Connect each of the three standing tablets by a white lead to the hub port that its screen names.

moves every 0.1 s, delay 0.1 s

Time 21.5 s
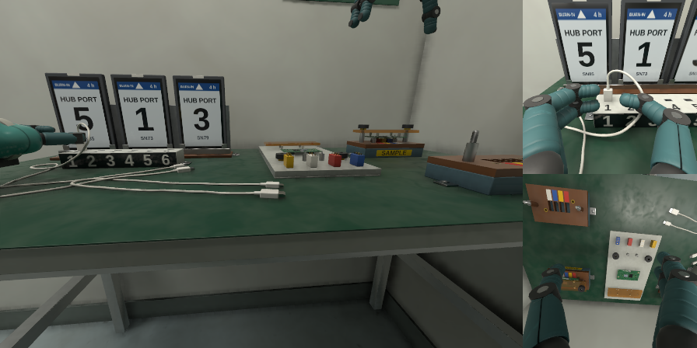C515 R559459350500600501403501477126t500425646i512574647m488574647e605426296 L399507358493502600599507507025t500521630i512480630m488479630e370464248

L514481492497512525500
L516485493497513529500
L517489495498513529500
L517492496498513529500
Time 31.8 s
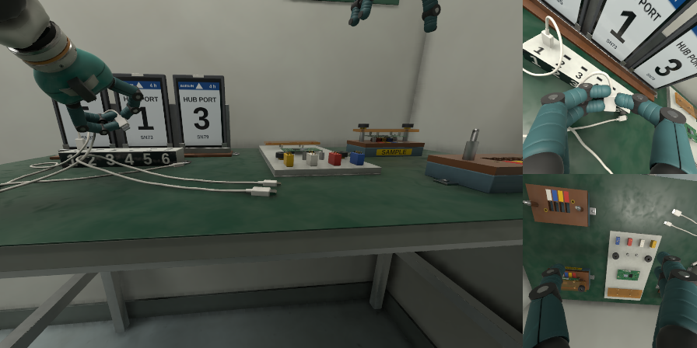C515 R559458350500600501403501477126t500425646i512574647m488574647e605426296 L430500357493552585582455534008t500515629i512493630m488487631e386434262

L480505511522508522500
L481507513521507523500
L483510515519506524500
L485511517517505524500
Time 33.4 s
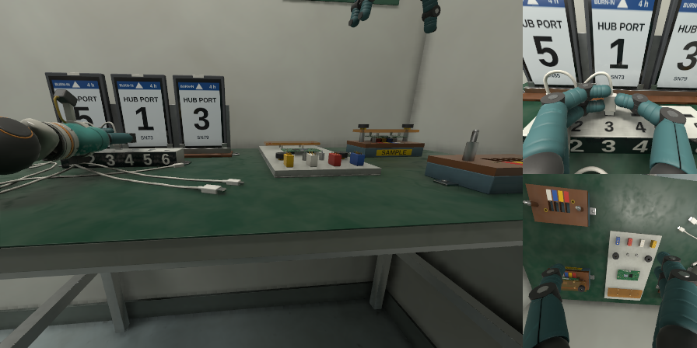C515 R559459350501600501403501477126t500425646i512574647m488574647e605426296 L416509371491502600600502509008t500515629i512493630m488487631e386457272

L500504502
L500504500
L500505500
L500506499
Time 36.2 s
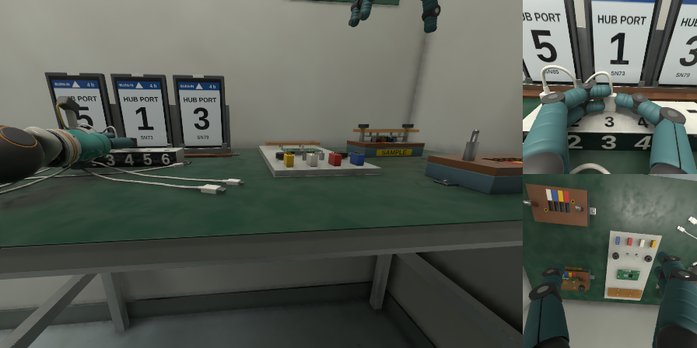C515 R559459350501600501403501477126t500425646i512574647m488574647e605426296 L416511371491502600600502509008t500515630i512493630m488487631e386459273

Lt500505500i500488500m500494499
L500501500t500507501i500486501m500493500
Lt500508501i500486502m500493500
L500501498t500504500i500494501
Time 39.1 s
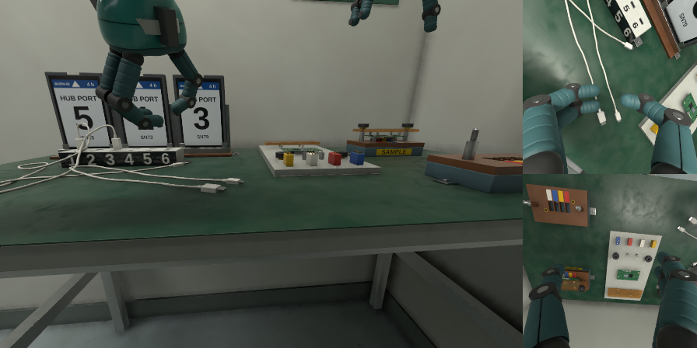C515 R559458350501600501403501477126t500425646i512574647m488574647e605426296 L471502326489592538550472582025t500522629i512479630m488480630e408436283

L520521492474486487500
L513522495479489491500e507519511
L508521497486492495500
L504513498493496498500
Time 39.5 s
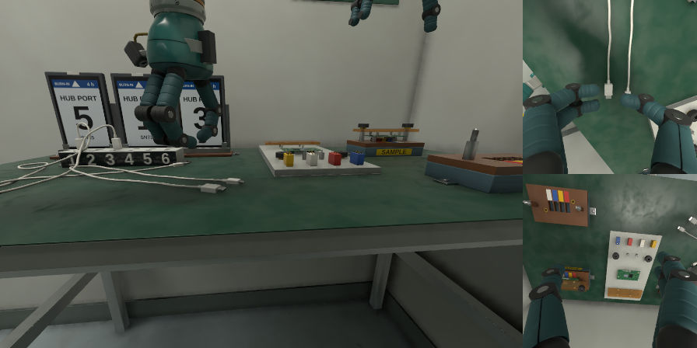C515 R559458350501600501403501477126t500425646i512574647m488574647e605426296 L479510322500600506532494595025t500522629i512479630m488480630e411443287

hold
L499500500500500500500
hold
hold
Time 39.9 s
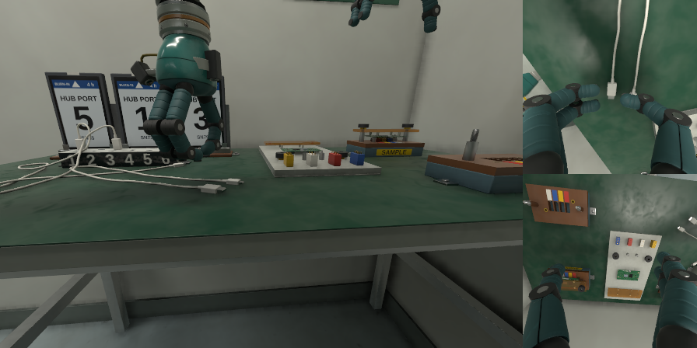C515 R559458350501600501403501477126t500425646i512574647m488574647e605426296 L480513321502600500528500596025t500522629i512479630m488480630e412446288

hold
L504516501505501499500
L507530502509502497500
L505528500507502497500
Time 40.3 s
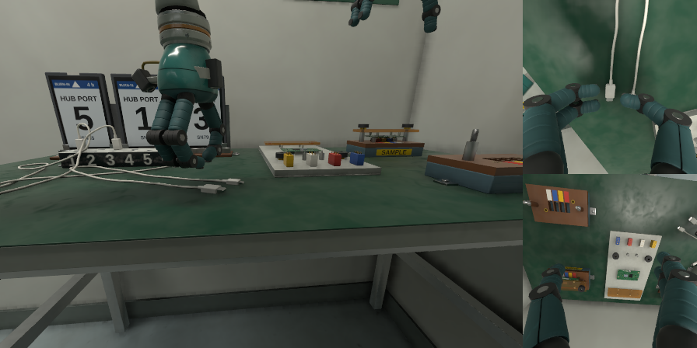C515 R559458350500600501403501477126t500425646i512574647m488574647e605426296 L481518322503600504529495596025t500522629i512479630m488480630e412447289

L501517500
L500510499
L499506497e501499500
L498503493498502501500
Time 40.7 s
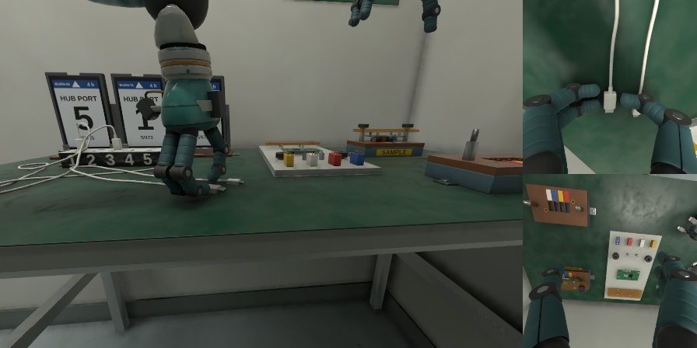C515 R559458350500600501403501477126t500425646i512574647m488574647e605426296 L481525322505600509530490595025t500522629i512479630m488480630e411452289

L497501490495504502500
L498501494494504502500
L499502498494503502500
L501504501
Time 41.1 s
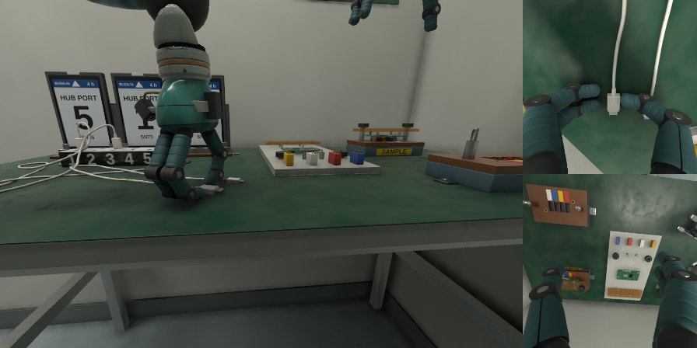C515 R559458350501600501403501477126t500425646i512574647m488574647e605426297 L480526319503600502535498594025t500522629i512480630m488480630e411451290

L501505503499501501500
L501505503
Lt500500501i500500501
Lm500499501
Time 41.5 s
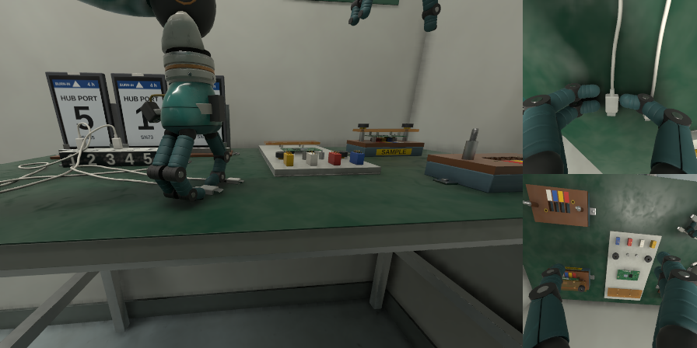C515 R559458350501600501403501477126t500425646i512574647m488574647e605426297 L481526320501600500536500593024t500521629i512479630m488480630e413452291

Li500500502
Lt500497501i500503501m500503501
Lt500496501i500504501m500504501
Li500504501
Lt500497501i500504501m500504501
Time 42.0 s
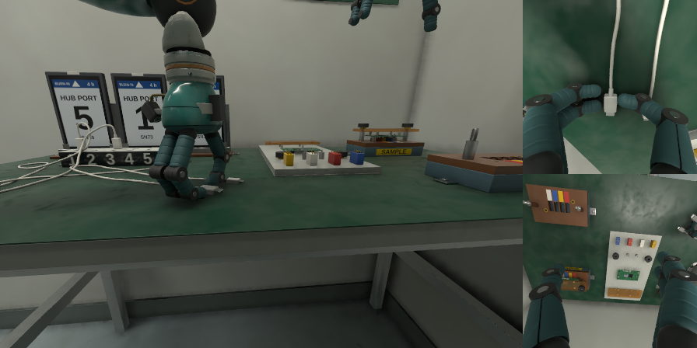C515 R559458350501600501403501477126t500425646i512574647m488574647e605426297 L481526320501600500536500593019t500518629i512482630m488482630e413452291

Li500504501m500505501
Lt500498501i500504501
Lt500502500i500504500m500500501
Li500505500m500499500
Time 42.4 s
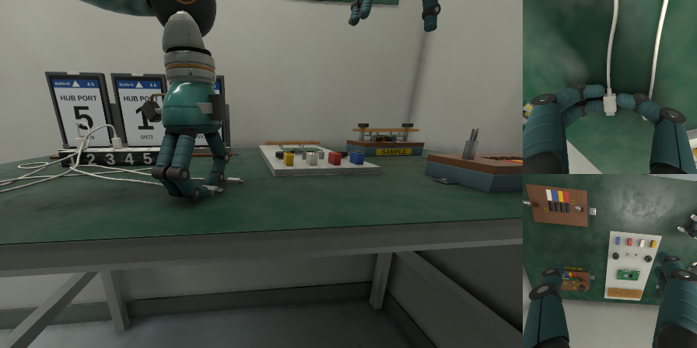C515 R559458350501600501403501477126t500425646i512574647m488574647e605426297 L481526320501600500536500593014t500516629i512486630m488485631e413452291

hold
Li500504501
Li500504501
hold
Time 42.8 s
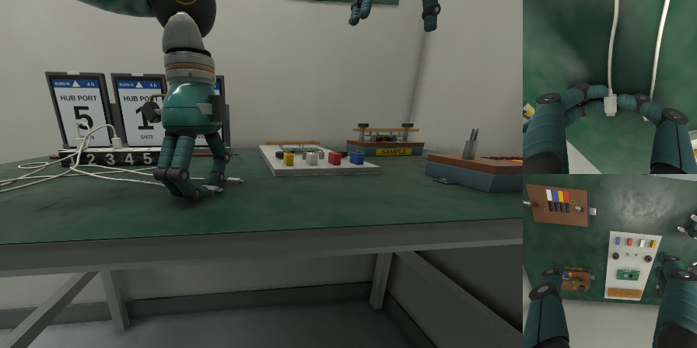C515 R559458350501600501403501477126t500425646i512574647m488574647e605426297 L481526320501600500536500593012t500517628i512490629m488486630e413452291

Lt500500501i500499501m500499501
Lt500491497i500505498m500506498
Lt500482490i500512493m500513493
Lt500477485i500518489m500519489
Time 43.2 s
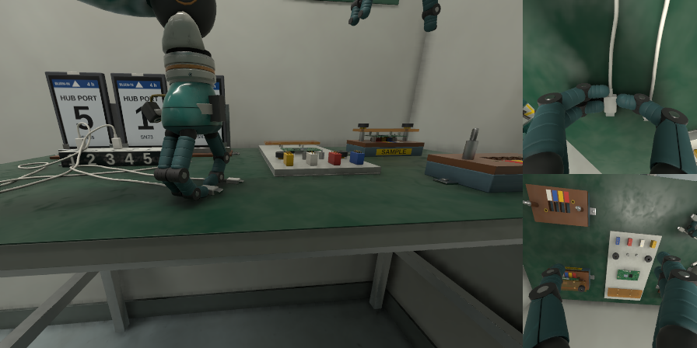C515 R559458350500600501403501477126t500425646i512574647m488574647e605426297 L481526320501600500536500593010t500515628i512492629m488486629e413452291

L499503500
L499501500
L499497500t500478484i500517489m500520489
L499492500i500518489
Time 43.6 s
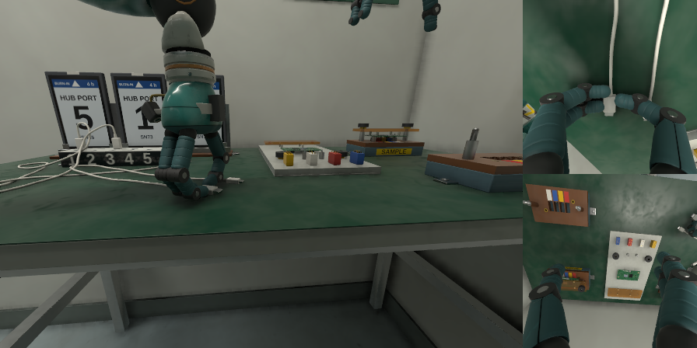C515 R559458350500600501403501477126t500425646i512574647m488574647e605426297 L481526320501600500536500593008t500514629i512493629m488486630e413452291

L500488500
L500486500t500477483m500521488
L500486500
L500490501
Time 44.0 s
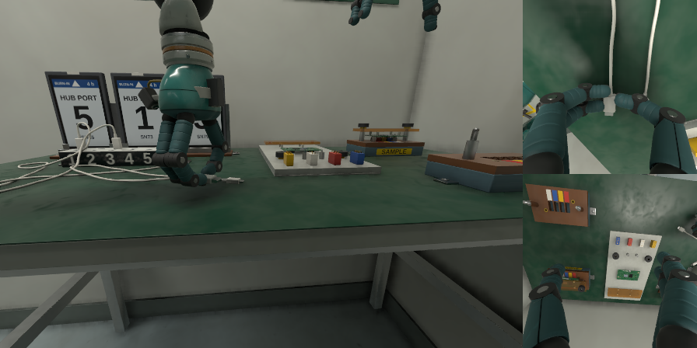C515 R559458350500600501403501477126t500425646i512574647m488574647e605426297 L481521320501600500536500593008t500514629i512493630m488486631e412450290

Lt500476482i500519488m500522487
L500500500
hold
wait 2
L499490500505503500500
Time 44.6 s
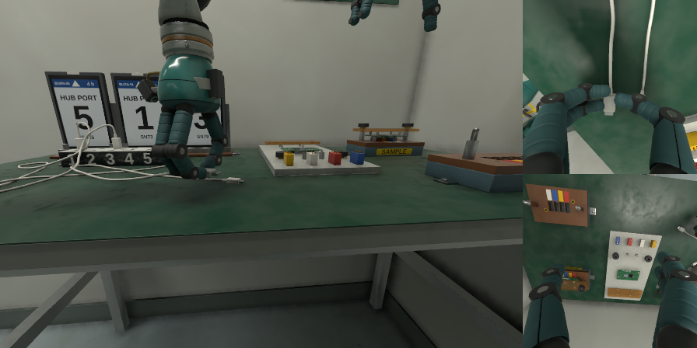C515 R559458350501600501403501477126t500425646i512574647m488574647e605426297 L481519320501600500536500593008t500514630i512493630m488486631e412449290

L497481502510507502500e494481492
L493477505516512504500
L490478507521515507500
L487481509523516509500
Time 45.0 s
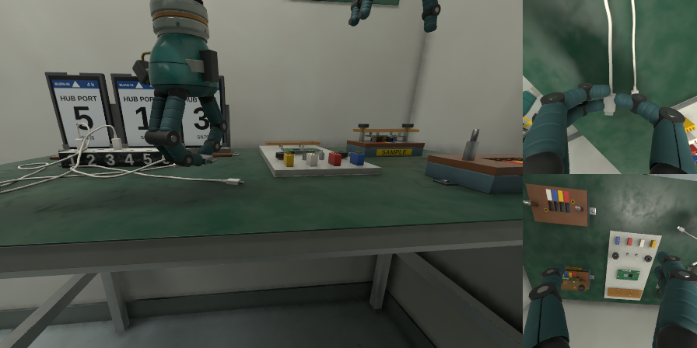C515 R559458350500600501403501477126t500425646i512574647m488574647e605426296 L479513321499599513545488588008t500514630i512493630m488486631e410443287

L485483511523515509500
L482486514523515510500
L479488516524514511500
L476490520524513511500
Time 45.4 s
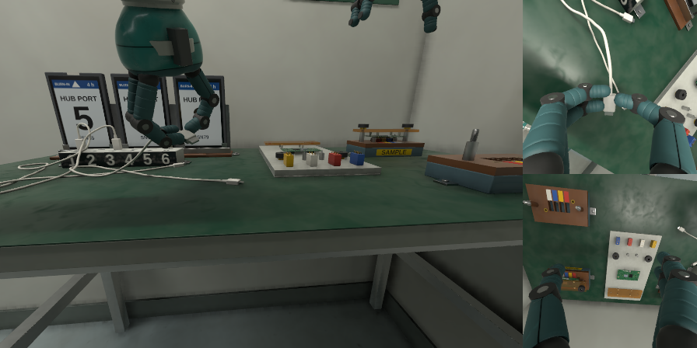C515 R559458350500600501403501477126t500425646i512574647m488574647e605426296 L472505327493588547567469567008t500514630i512493630m488486631e405437282

L473491523524512511500
L470493527525510512500e481507489
L469495530525509513500e480511490
L468498533524509514500e482517492
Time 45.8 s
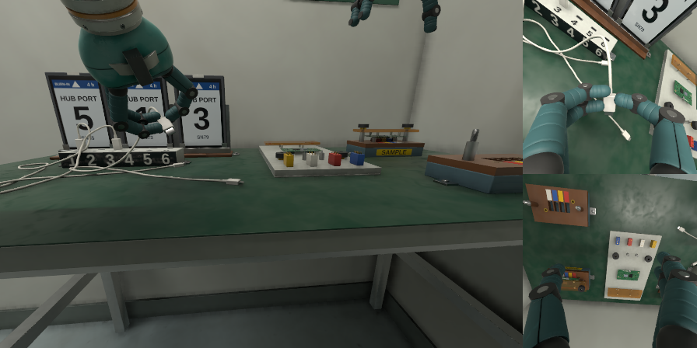C515 R559458350500600501403501477126t500425646i512574647m488574647e605426296 L461501337491564577583462541008t500514630i512493630m488486631e397439277

L467501535524508516500e485520495
L467504537523506518500
L470507538521506519500
L474510538520506521500
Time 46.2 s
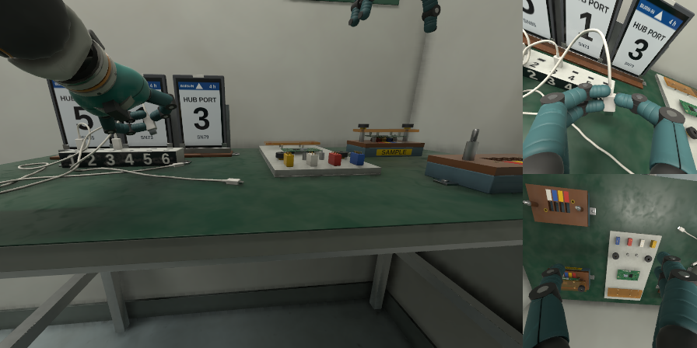C515 R559458350500600501403501477126t500425646i512574647m488574647e605426296 L446500353490532594594473519008t500514630i512493630m488486631e391447274

L477513538518505522500
L485514532513503517500t500476481i500520487m500522486
L493512523507501510500
L498507512503500505500
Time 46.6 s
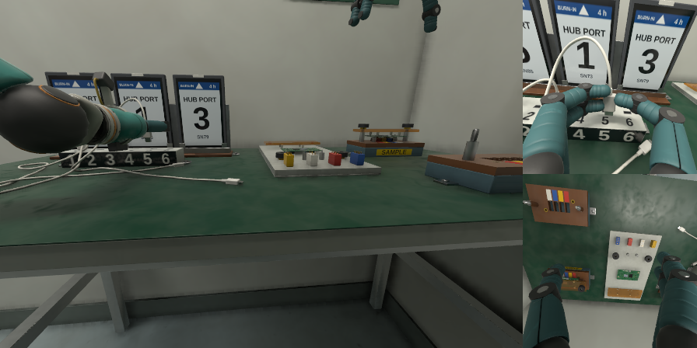C515 R559458350501600501403501477126t500425646i512574647m488574647e605426296 L437505369491505600600498509008t500514630i512493630m488486631e392457278

hold
hold
hold
L500502501
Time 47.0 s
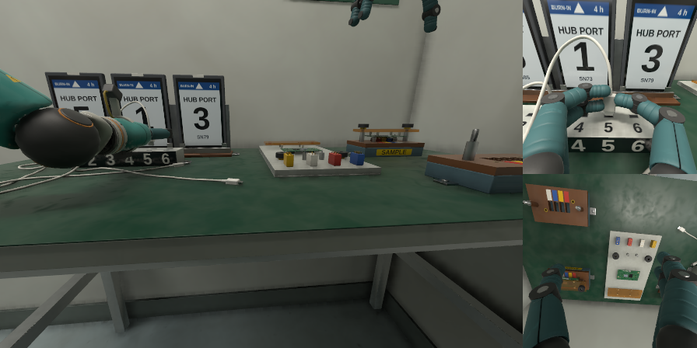C515 R559458350501600501403501477126t500425646i512574647m488574647e605426296 L436507372491502600600502509008t500514630i512493630m488486631e394459280

L500504502
L500505503
L500504504
L500504504
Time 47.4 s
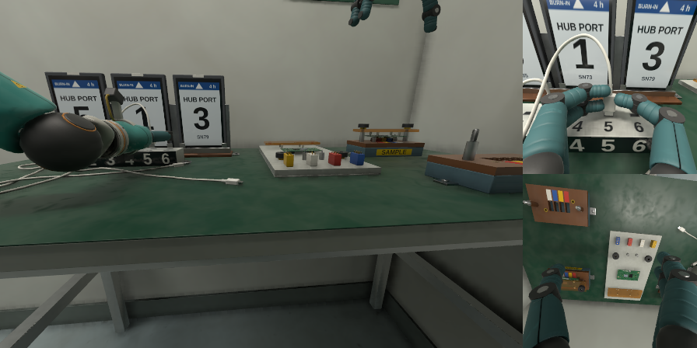C515 R559458350501600501403501477126t500425646i512574647m488574647e605426296 L436508373491502600600502509008t500514630i512493630m488486631e394460281

L500504503
L500504502
L499504501
L499505500
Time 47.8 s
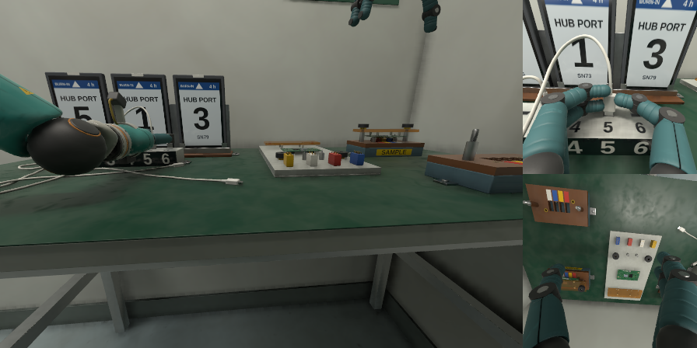C515 R559458350501600501403501477126t500425646i512574647m488574647e605426297 L436509374491501600600502509008t500514630i512493631m488486631e395461281

L500506499
hold
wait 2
L500507499
L500509498
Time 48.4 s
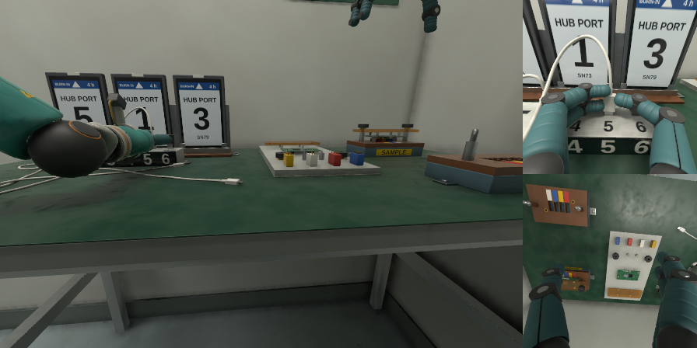C515 R559458350500600501403501477126t500425646i512574647m488574647e605426297 L436510374491501600600502509008t500514630i512493631m488486631e395462282

L500511498
L500511498
L500513498
L500514497
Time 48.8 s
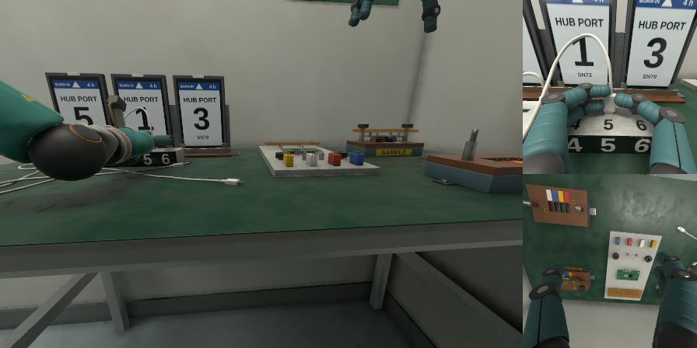C515 R559458350500600501403501477126t500425646i512574647m488574647e605426297 L436510374491500600600502509008t500514630i512493631m488486631e395463282

L500513497
L501514497
L501514497498500500500
hold
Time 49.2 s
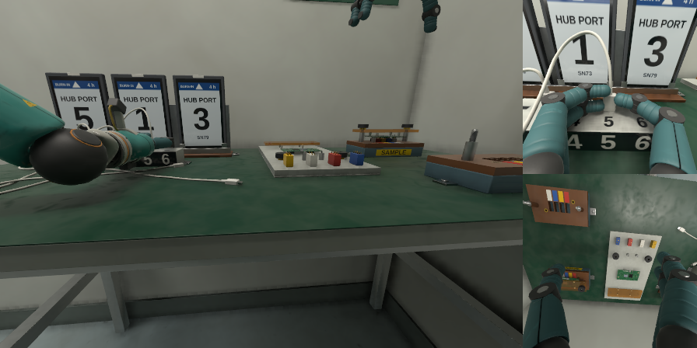C515 R559458350500600501403501477126t500425646i512574647m488574647e605426297 L436511373491499600600502509008t500514630i512493631m488486631e395464282

hold
L500509499
L500504500e502495501
L500501500
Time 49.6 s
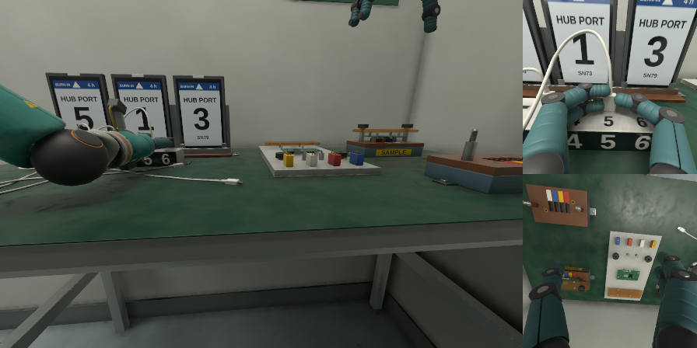C515 R559458350500600501403501477126t500425646i512574647m488574647e605426297 L436511373491500600600502509008t500514630i512493631m488486631e395464282

L500499500
L500498500
hold
hold
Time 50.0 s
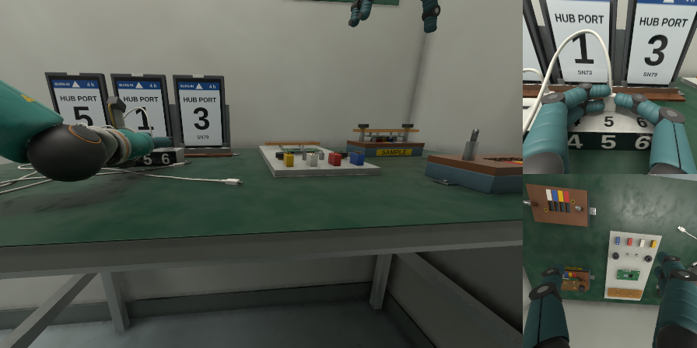C515 R559458350501600501403501477126t500425646i512574647m488574647e605426296 L436511373491502600600502509008t500514630i512493631m488487631e395462282

L500500500t500478483i500518488m500520487
Lt500488492i500506494m500510493
L500501500t500502499i500492499m500498498
Lt500507501i500487500m500494499
Lt500508501i500487501m500493499
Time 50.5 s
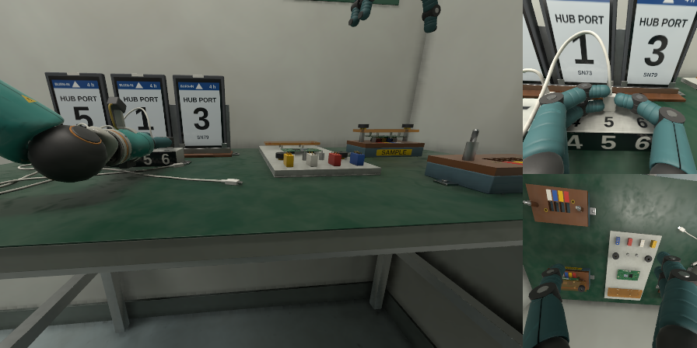C515 R559458350500600501403501477126t500425646i512574647m488574647e605426296 L436511373491501600600502509009t500514629i512491629m488485631e396462282

Lt500507500m500494500
L500500498t500502499i500497500m500498500
L501499496
L501498491i500501500
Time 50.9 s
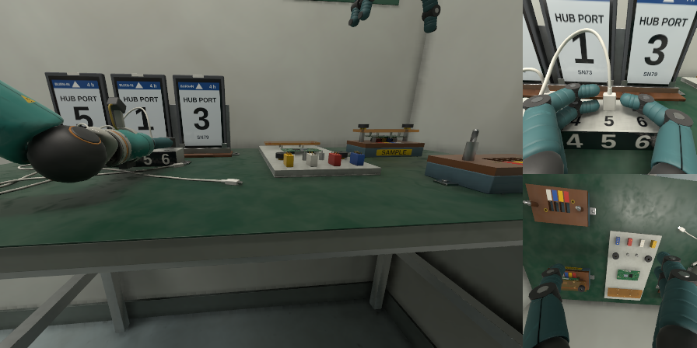C515 R559458350500600501403501477126t500425646i512574647m488574647e605426296 L436512373491501600600502509026t500522630i512479630m488479630e395462282

L501496485
L502494479
L502493477
L501496485
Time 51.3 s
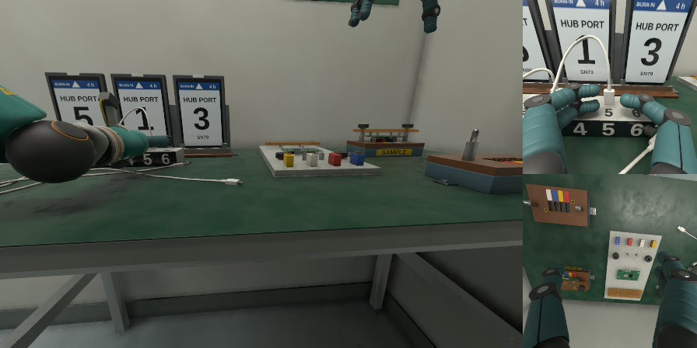C515 R559459350500600501403501477126t500425646i512574647m488574647e605426296 L437510367491501600600502509025t500522629i512480630m488480630e393461280

hold
L500500500
hold
L500498499500500499500
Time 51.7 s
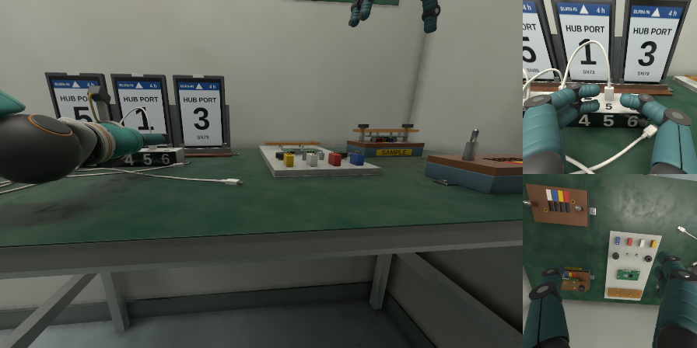C515 R559459350500600501403501477126t500425646i512574647m488574647e605426296 L437509363491501600600502509025t500522629i512480630m488480630e392460278

L503489493498500495500t500497499i500503499m500503499
L508478487496499491500t500498500i500501500m500502500
L517471481491497484500t500495498i500504499m500504499
L525472477485495479500t500501501i500500501m500499501
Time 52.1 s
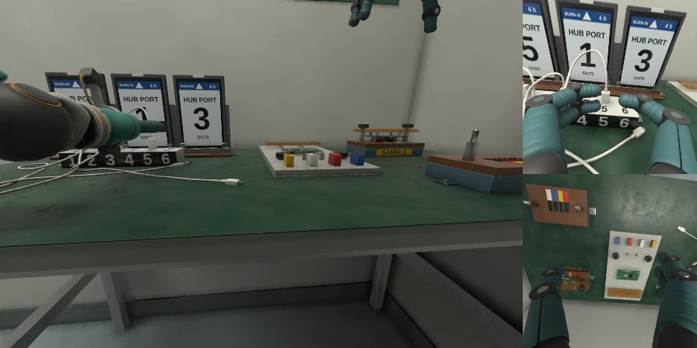C515 R559458350501600501403501477126t500425646i512574647m488574647e605426296 L439503359490507599599493510021t500520629i512481630m488481630e390457276

L533478476480494479500t500497499i500503499m500503499
L537486476478493481500t500502501i500499501m500499501e516470505
L538493477476492482500t500501501e525474510
L538498478475490484500
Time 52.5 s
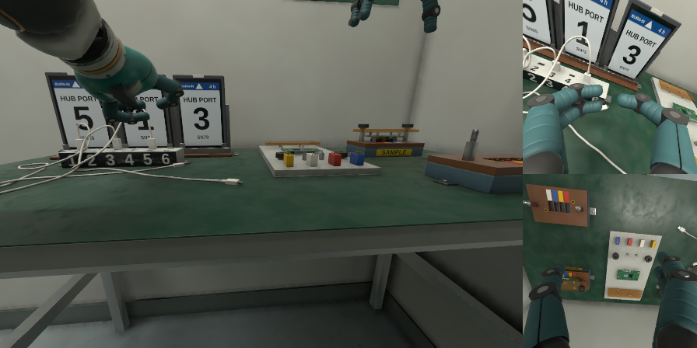C515 R560458350501600501403501477126t500425646i512574647m488574647e605426296 L456495347488543589590467528020t500519629i512483630m488482630e396442277

L536501480475488485500
L533505483476487485500
L530507486476486486500
L527509488476485486500
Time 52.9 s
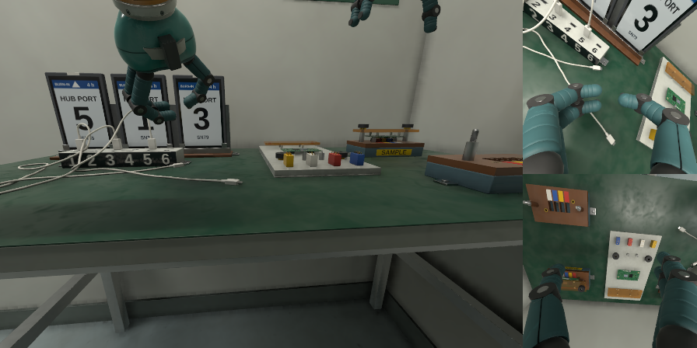C515 R559458350501600501403501477126t500425646i512574647m488574647e605426296 L469497339486571569576463553021t500519630i512482631m488482631e405438281

L524510489477484487500
L521512490478484487500
L518514492478483487500
L516516494478482487500
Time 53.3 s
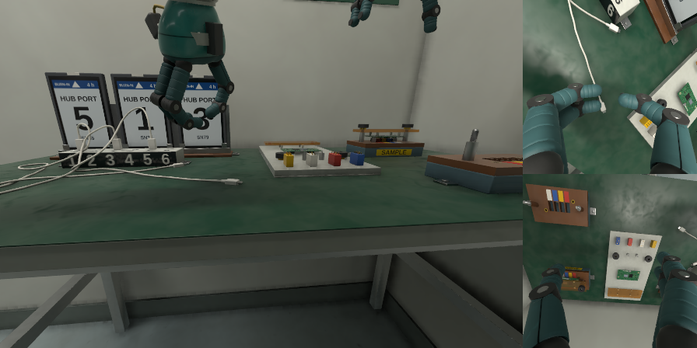C515 R559458350501600501403501477126t500425646i512574647m488574647e605426296 L479501334490592538554473580021t500519630i512482631m488482631e414440287

L514518495478482488500e512516510
L512520496479483489500
L509521497484488493500
L505519498490493497500
